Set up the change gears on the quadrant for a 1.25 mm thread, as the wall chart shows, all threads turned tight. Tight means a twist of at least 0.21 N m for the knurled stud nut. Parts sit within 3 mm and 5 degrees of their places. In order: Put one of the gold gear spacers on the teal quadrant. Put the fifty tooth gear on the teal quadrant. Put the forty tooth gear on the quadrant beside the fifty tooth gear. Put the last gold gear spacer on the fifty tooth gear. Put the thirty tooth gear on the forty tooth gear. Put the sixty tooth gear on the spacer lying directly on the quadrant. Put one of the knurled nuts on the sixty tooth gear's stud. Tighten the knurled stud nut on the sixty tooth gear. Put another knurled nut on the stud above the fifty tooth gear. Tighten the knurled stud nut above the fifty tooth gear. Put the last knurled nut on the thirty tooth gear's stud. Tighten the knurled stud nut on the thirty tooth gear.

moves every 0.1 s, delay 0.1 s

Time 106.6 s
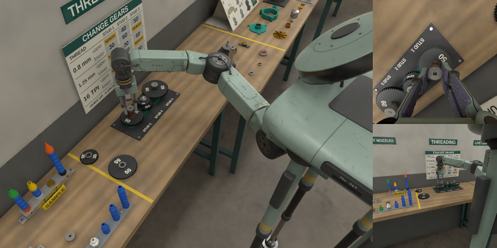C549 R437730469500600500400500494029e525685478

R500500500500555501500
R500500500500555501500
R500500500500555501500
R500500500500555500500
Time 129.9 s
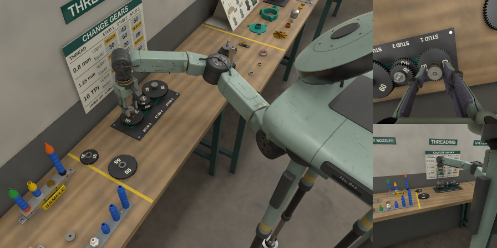C549 R437731469500600500441500420039e525687479

R500500500500492500500
R500500500500510500500
R500500499500522500500
R500500499500536500500e500502500
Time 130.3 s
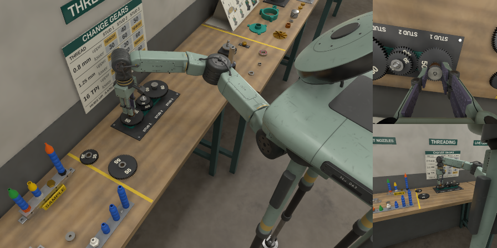C549 R437731469500600500459500409030e525687479

R500500499500548500500
R500500499500553500500
R500500500500552500500
R500500500500552500500
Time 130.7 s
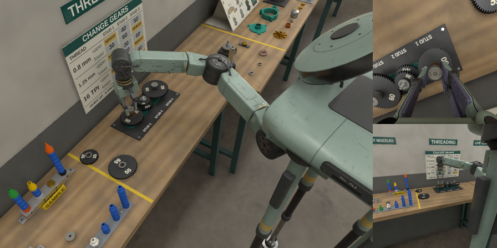C549 R437731469500600500407500462029e525686478

R500500500500553500500
R500500500500553500500
R500500500500554500500
R500500500501553500500e500501500
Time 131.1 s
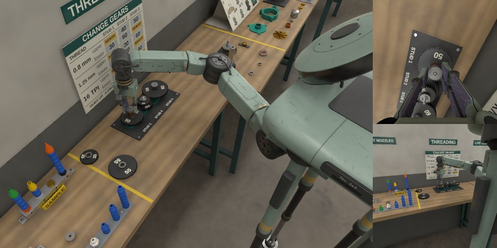C549 R437731469500600500405500531029e525685478

R500500500501554500500
R500500500500553500500
R500500500500553501500
R500500500500553501500
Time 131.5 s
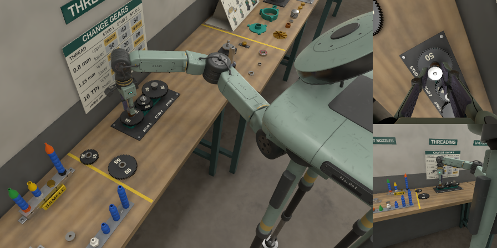C549 R436731469500600500464500593029e525685478

R501500500500554500500
R501500500500553500500
R501500500500554500500
R501500500500552500500
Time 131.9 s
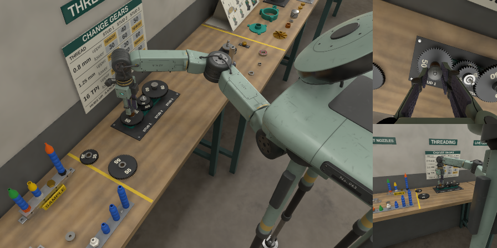C549 R436731469499600500543500590029e526683478

R501500500500553500500
R501500499500554500500
R501500499500554500500
R501500499499553500500e500499500
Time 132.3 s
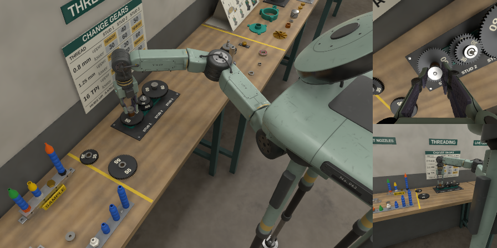C549 R436731469500600500591500541029e526681478

R501500499499553500500
R501500499499554500500
R501500499500553500500
R501500499500554500500
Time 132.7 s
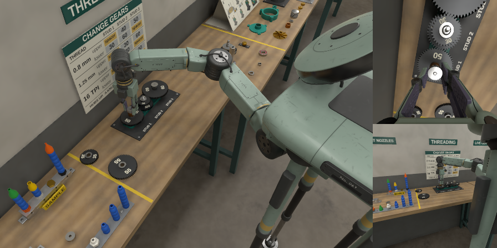C549 R436731469500600500589500454030e526679478

R500500499500551500500
R501500499499537500500
R501500499499520500500
R500500499500508500500
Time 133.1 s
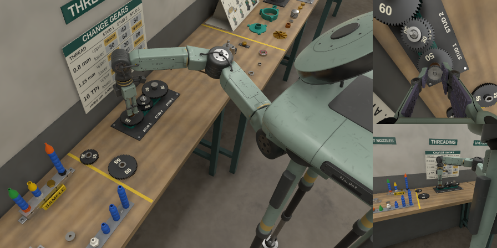C549 R437731469500600500546500411030e526678478

hold
hold
R500500499499501500517
R500500499499498500500
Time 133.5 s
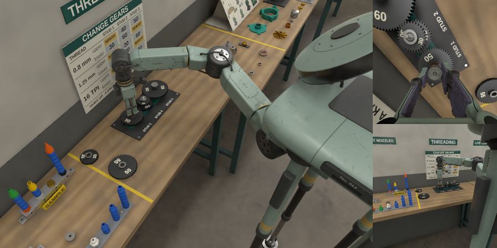C549 R437731469500600500543500410029e526678477

R500500499500489500500
R500499499500479500500
R500499500500467500500
R500500501500458500500
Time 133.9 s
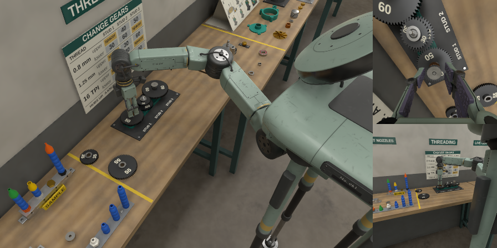C549 R436731469500600500562500422047e526678478

R500501500500454500500e500508502
R500500500500454499500
R500500500500455499500
R500500500500458500500
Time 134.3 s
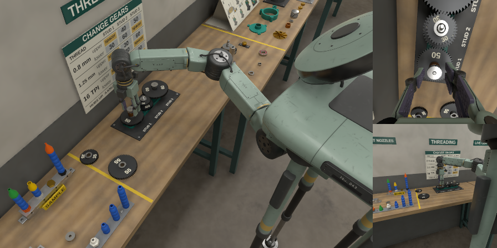C549 R436731469500600500598500479047e526681478

R500500500500474500500
R500500500500490500500
hold
hold
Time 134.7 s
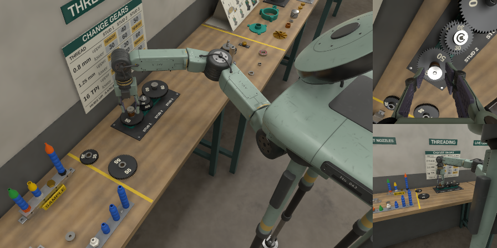C549 R436731469500600500599500512047e526681478

R499490491
R499481482500499500500
R498480475502492501500
R497485471504485501500
